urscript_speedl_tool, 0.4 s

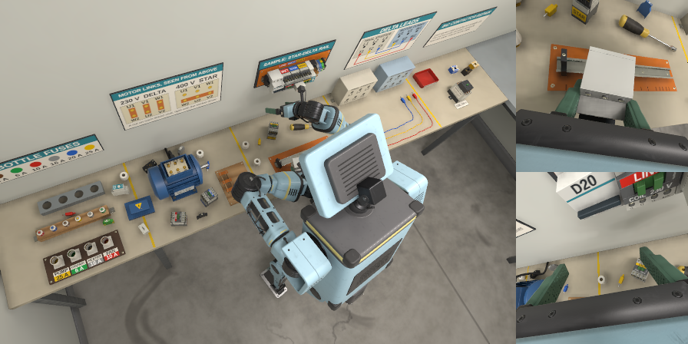R 270 1265 874, -55 67 49, 81 28 52, 110. L 407 1472 680, -5 67 74, 97 -15 20, 53. Base. Camera 1560, 13 91 40, 99 -14 0

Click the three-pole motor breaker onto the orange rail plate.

speedl(in_tool([0.000, 0.000, 0.000, 0.00, 0.00, 0.00]), a=5) # right
rq_move(0) # right
speedl(in_tool([0.131, -0.176, -0.012, -0.05, -0.19, -1.48]), a=5) # left
rq_move(156) # left
set_base([0.000, 0.000, 0.000])
